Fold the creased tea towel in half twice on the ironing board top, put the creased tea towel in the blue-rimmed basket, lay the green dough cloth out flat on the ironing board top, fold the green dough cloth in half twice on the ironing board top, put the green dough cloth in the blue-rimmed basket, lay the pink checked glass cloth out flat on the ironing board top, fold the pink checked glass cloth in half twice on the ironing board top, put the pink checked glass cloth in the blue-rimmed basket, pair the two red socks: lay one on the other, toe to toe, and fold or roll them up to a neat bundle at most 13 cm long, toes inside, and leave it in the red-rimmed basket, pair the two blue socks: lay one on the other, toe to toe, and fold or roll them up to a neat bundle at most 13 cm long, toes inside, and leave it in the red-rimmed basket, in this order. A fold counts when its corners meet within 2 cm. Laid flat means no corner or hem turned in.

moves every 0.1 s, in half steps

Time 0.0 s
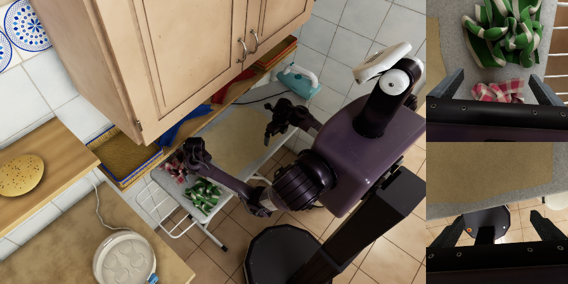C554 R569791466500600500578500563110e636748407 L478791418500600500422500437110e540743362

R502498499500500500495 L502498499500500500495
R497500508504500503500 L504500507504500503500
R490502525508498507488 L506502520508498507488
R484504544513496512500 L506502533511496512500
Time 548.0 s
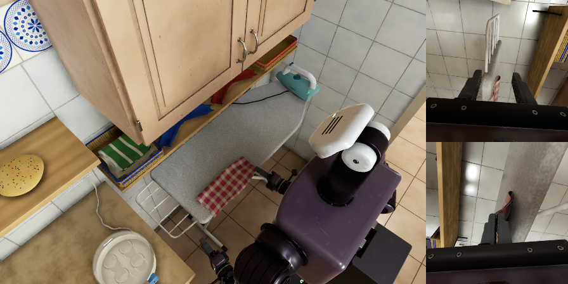C554 R544802432425507566527594520002e639736363 L483810348439510579494401508050e514739256

R486470489526494485500
R486472489525492483500
R484472490525492483500
R483474488525492483500
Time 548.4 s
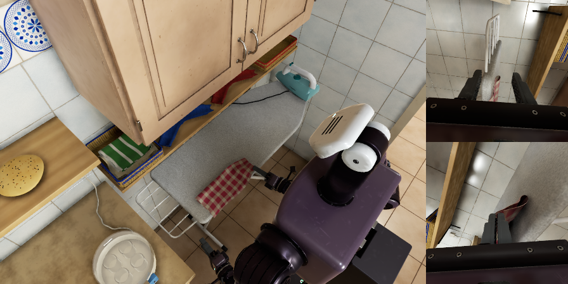C554 R541796429423504563537584540002e642734366 L483810348439510579494401508050e514739256

R482476487523492484500
R482476487523492484500
R480476488526492485500
R479478486527492486500
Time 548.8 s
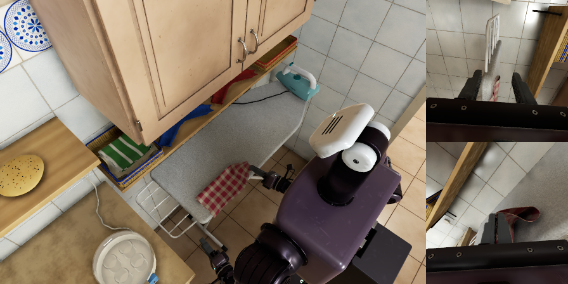C554 R536791427419503559544570557002e644733370 L483810348439510579494401508050e514739256

R478476487525490487500
R477478485525488487500
R476478483528488488500
R475480481528490488500
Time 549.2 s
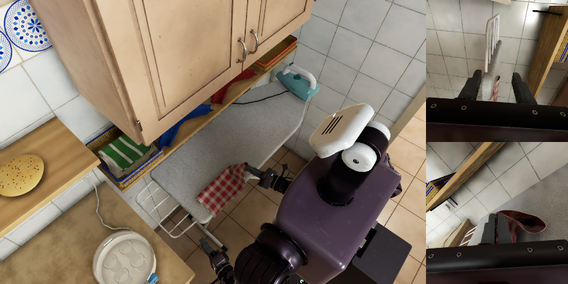C554 R531786424415500552545552573002e645733375 L483810348439510579494401508050e514739256

R472482481525490487500
R474484480525490487500
R474486480526488489500
R475490481526490489500
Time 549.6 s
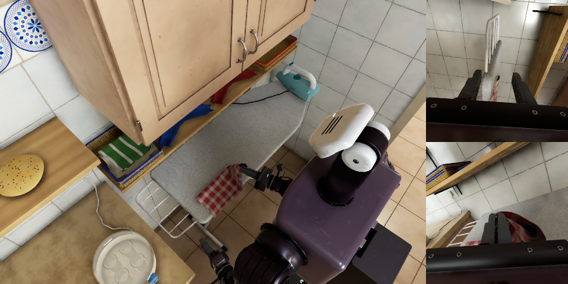C554 R525783419411498545542532585002e644733380 L483810348439510579494401508050e514739256

R475490481529492490500
R476490479529492490500
R476492479529490490500
R474492480529490490500
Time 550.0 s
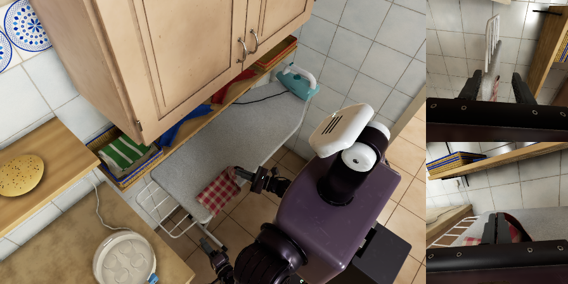C554 R519781415408496539538509592002e642734384 L483810348439510579494401508050e514739256

R474494480528492488500
R475496477526492489500
R474498475527492491500
R474500475529496492500
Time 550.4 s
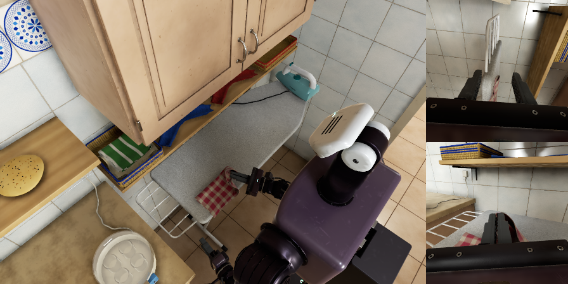C554 R513780411405496532532486594002e639735388 L483810348439511579494401508050e514739256

R474502475529498492500
R472506476529498492500e472514507
R471510474529498492500e471514506
R475510477526498494500e473514500
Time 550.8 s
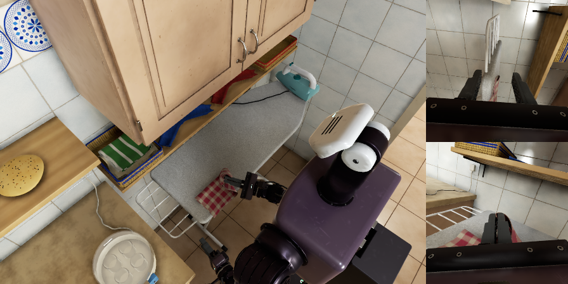C554 R506782405405495530529463588002e633738389 L483810348439511579494401508050e514739256

R480510479521500494500
R486508485518500495500
R489506488512498496500
R494504492
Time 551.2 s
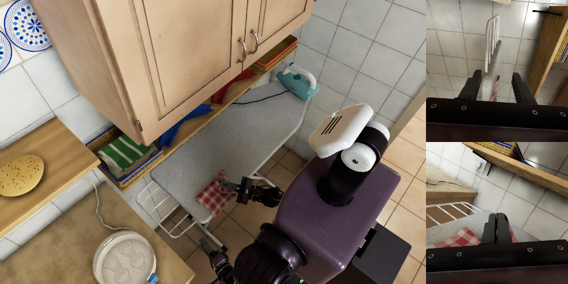C554 R502784402404495528527451583002e629740388 L483810348439510579494401508050e514739256

R498500496502500499500
R502498499
hold
hold
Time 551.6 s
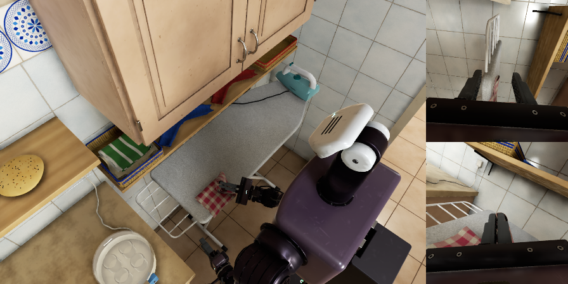C554 R502784402404495528527450582002e628740388 L483810348439510579494401508050e514739256

hold
hold
hold
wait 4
R496504493506502499500
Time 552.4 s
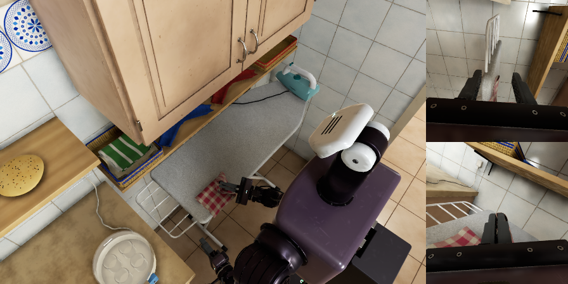C554 R502784402404495528527450582002e628740388 L483810348439510579494401508050e514739256

R488512486513504495500
R480518479518506491500
R477520476522506486500
R478522475524506486500
